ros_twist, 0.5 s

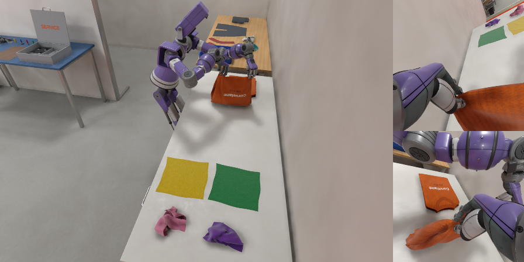R 421 -59 1103, 0 0 -100, 65 76 0, 0, tips 16 46 121, 26 57 126, 5 58 125, -13 52 122. L 639 -28 1102, 5 -6 -100, -64 77 -8, 2, tips 15 -32 124, 21 -49 125, 2 -47 126, -13 -47 121. Base. Camera 743 -1711 1956, -23 72 -66, 95 32 2

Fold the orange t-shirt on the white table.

right_twist: {linear: {x: -0.001, y: 0.020, z: -0.001}, angular: {x: 0.00, y: 0.00, z: 0.00}}
right_gripper: {position: 0.000}
right_thumb: {thumb_x: 0.000, thumb_y: 0.000, thumb_z: 0.000}
right_index: {index_x: 0.000, index_y: 0.000, index_z: 0.000}
right_middle: {middle_x: 0.000, middle_y: 0.000, middle_z: 0.000}
right_ring: {ring_x: 0.000, ring_y: 0.000, ring_z: 0.000}
left_twist: {linear: {x: -0.002, y: 0.018, z: 0.000}, angular: {x: 0.00, y: 0.00, z: 0.00}}
left_gripper: {position: 0.000}
left_thumb: {thumb_x: 0.000, thumb_y: 0.000, thumb_z: 0.000}
left_index: {index_x: 0.000, index_y: 0.000, index_z: 0.000}
left_middle: {middle_x: 0.000, middle_y: 0.000, middle_z: 0.000}
left_ring: {ring_x: 0.000, ring_y: 0.000, ring_z: 0.000}
cmd_vel: {linear: {x: 0.000, y: -0.017}, angular: {z: 0.000}}
